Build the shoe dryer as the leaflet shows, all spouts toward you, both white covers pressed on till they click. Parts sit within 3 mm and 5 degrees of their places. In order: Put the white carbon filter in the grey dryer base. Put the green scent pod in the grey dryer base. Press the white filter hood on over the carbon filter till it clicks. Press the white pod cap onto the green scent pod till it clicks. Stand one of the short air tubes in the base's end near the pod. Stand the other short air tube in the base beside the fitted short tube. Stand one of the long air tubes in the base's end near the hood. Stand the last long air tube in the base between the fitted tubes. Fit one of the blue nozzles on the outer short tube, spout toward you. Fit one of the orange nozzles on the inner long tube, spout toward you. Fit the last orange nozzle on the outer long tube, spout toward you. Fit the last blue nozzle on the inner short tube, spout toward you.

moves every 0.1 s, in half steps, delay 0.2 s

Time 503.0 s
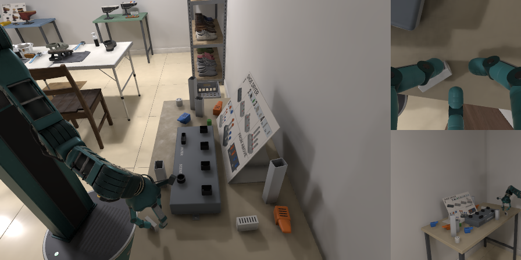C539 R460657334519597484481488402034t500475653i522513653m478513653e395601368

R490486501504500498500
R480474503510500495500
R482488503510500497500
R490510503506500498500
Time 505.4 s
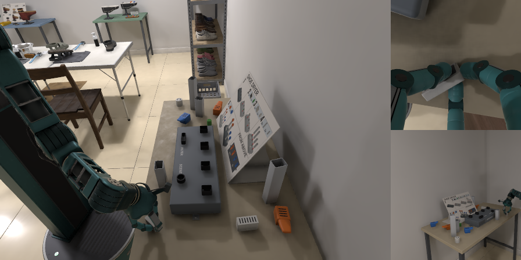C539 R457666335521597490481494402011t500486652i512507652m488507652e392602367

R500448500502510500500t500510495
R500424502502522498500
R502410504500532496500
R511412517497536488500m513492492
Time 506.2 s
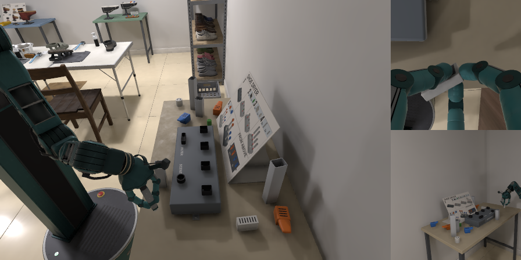C539 R462640342530594481449499414007t500486652i508505650m489507652e387610376

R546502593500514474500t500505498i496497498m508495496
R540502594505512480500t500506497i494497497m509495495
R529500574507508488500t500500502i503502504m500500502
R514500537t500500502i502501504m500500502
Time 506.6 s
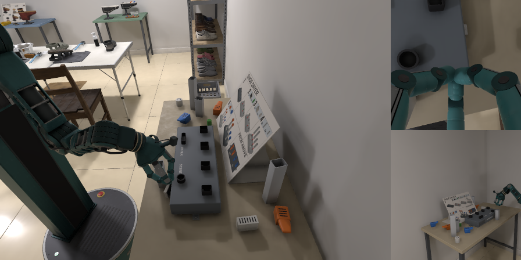C539 R472640363543587477441509420000t500491650i505503648m493504650e382616389

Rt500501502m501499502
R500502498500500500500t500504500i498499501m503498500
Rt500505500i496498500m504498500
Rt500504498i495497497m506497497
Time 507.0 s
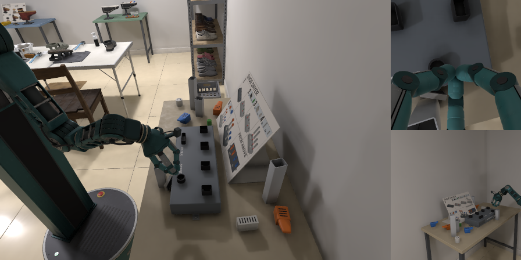C539 R474640368545587478440511421001t500491653i508504653m492504653e381617391

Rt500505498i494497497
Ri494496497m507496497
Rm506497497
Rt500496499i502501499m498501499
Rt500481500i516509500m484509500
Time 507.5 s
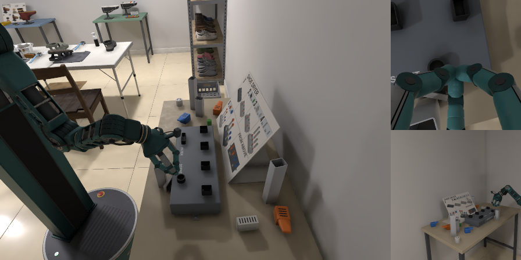C539 R474640368545587478440511421000t500492653i507504653m493504653e381617391

Rt500473500i525514500m475514500
Rt500475500i523514500m477513500
hold
hold
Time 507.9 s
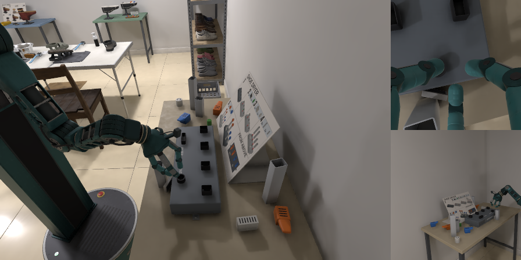C539 R474640368545587478440511421046t500467653i527515653m473515653e381617391

hold
hold
hold
R498472504500510504500
R491448511501518510500
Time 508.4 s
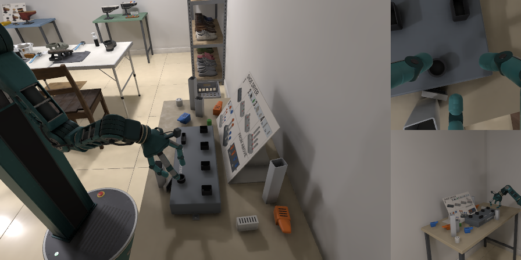C539 R474640368545587478440511421059t500462653i533519652m467519653e381617391

R466452532499522514500
R439474554497524516500
R434496560497524514500
R445514550497522510500
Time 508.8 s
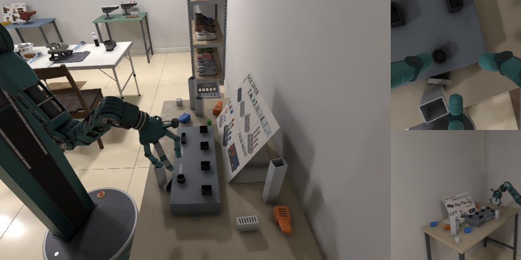C539 R466631374532590471427504432059t500462653i533519652m467519653e382617395

R466526530497516508500
R487530513498508506500
R496522502
hold
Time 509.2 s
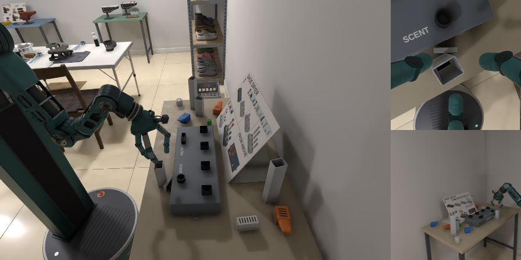C539 R457636381523591466419498441059t500462653i533519652m467519653e376620401

hold
hold
R502518500
R502536500
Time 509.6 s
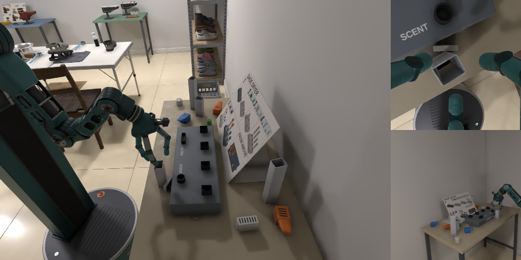C539 R457637381523591466419498441059t500462653i533519652m467519653e376620401

R500542500498502500500
R500540500t500503500i498499500m503498500
R500538502500500498500t500506500i496498500m505497500
R500532500i496498500
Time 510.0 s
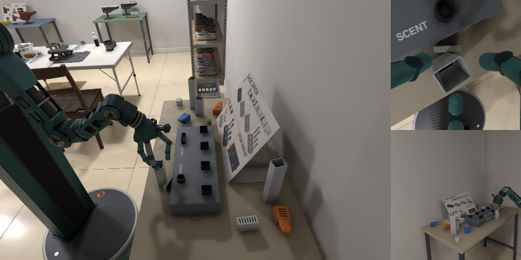C539 R457645381522591465419497442059t500462653i533519652m468519653e372621402

R500522498t500506500i496498500m505497500
R500514500t500506500i496498500m505497500
R500508500t500506500i496498500
Rt500506500i496498500m505497500
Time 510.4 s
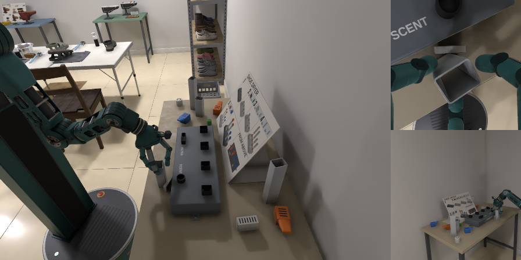C539 R458651381523591465419498442045t500470653i528516652m474515653e369622402

R500500500t500503500i496498500m501500500
Rt500502499i499499499m501499499
Rt500506497i494497497m507496497
Rt500510496i489494496m513493495
R500498500t500512496i486492495m515491494
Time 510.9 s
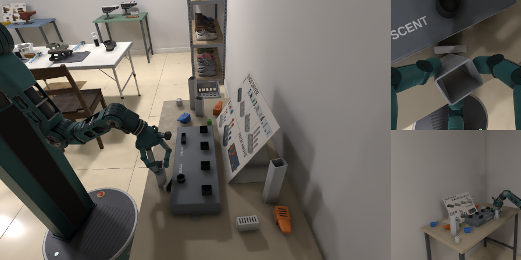C539 R458651381523591465419498442040t500473653i526515652m475514653e369622402

R490492503i487493495
R480484501t500511496
R471472492i490494496
R473462480500498500500
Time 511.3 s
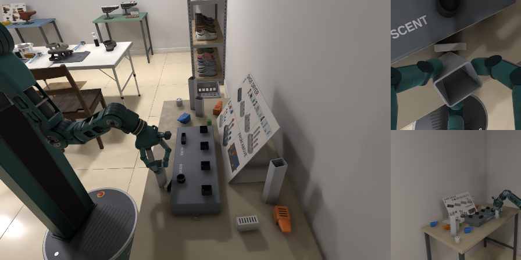C539 R456650382523591465419498442036t500475652i523513651m477513652e368622402

R484452477500490498500
R496448472498484496500
R502464446493482490500
R506482413491484483500
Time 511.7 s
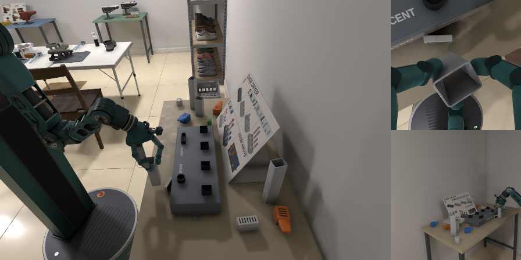C539 R452641378526590466422499437035t500475652i523513651m477513652e368622400

R507494397493486488500
R507498393496488500500
R511500395503490514500m514491493
R513500397508490524500m514491493
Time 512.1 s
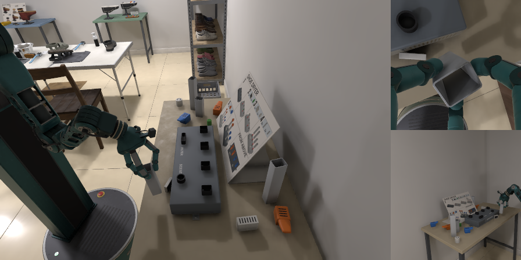C539 R453637359538586466430502428035t500475652i523513651m477513652e371621392

R510506409510486523500m513491493
R505516429509484519500m513491494
R501526458507490512500m513490494
R501528482502494504500m513490494
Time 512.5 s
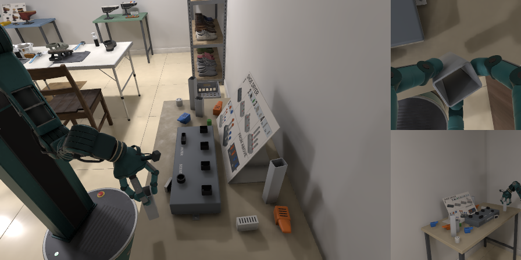C539 R456639338527593474438496422035t500475652i523513651m477513652e384611376

R502518496m513490494
Rm513490494
Rm513490494
Rm513490494
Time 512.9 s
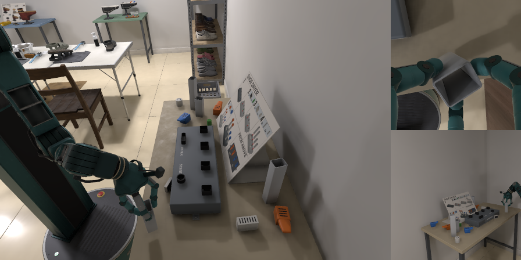C539 R456643334525594477441496419035t500475652i523513651m477513652e385610374

R498500500m513490494
R498504500500500498500m513490494
R500508500500500496500t500512495m513490494
R500512500m513489494
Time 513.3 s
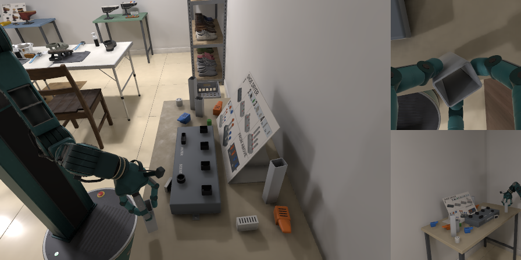C539 R456643334525594477441496419035t500475652i523513651m477513652e384611374

R500512498m513489494
R500512498498500498500m513489494
R500510500m513489494
R500510500m513489494
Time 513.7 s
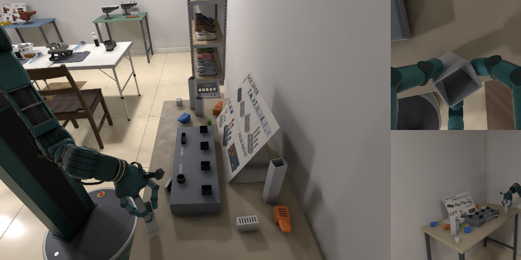C539 R456646334527594477441497419035t500475652i523513651m477513652e383611375

R500510500i490495497m513489494
R500510500500502498500m513489494
R500510500m513489493
R500508500500500500500i490495496m513489493
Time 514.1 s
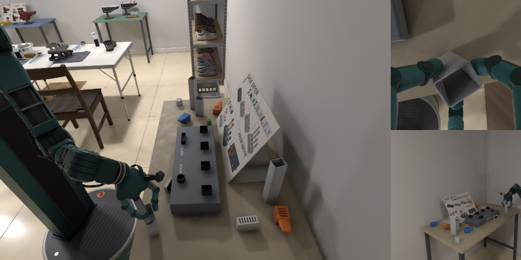C539 R456648334527593476441497419035t500475652i523513652m477513652e382612376

R500508500i490495496m513489493
R500508500i490495496m513489493
R500510500i491495496m513488493
R500506500m513488493
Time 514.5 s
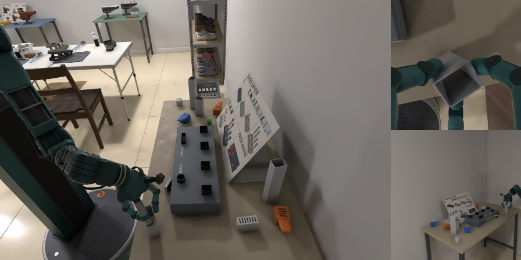C539 R456650333528593476441497419035t500475652i523513652m477513652e382612376

Rm513488493
Rt499511496m513489494
Rm512489494
Ri491496497m512489494
Rt500505498i496498499m506495498
Rt500499500i500500501m500500501
Ri501500500m499500500
Rt500499500i501501500m499501500
Rt500498499i502501499m498501499
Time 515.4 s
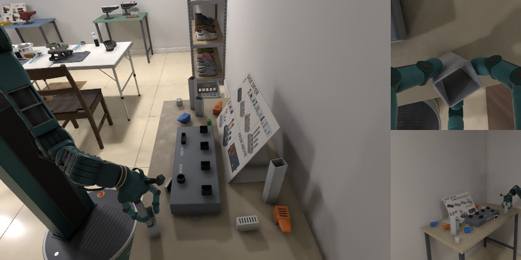C539 R456651334528593476441497419039t500473653i524514652m476514653e382612376

Rt500497500i503502500m497502500
Rt500493500i505503500m494503500
Rm496502500
Rt500497500
hold
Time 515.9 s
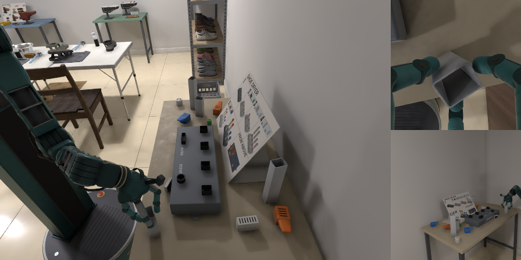C539 R456651334528593476441497419048t500468652i528516652m472516652e382612376

hold
R500486500t500496500i503502500m497502500
R500470500502500500500t500490500i508505500m492505500
R500458504506500498500t500486500i513507500m487507500
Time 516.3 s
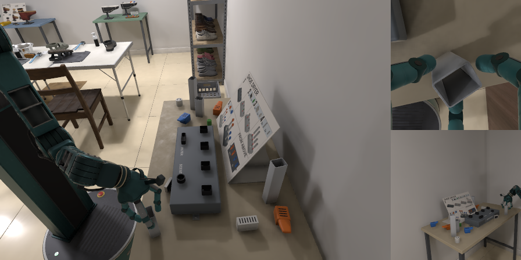C539 R456650334528593476441497419053t500465652i530517652m470517652e382612376

R499456510512502495500t500483500i515509500m485509500
R500466528517502487500t500483500i516509500m484509500
R501480546521502479500t500482500i516509500m484509500
R498496558520500473500t500482500i516509500m484509500
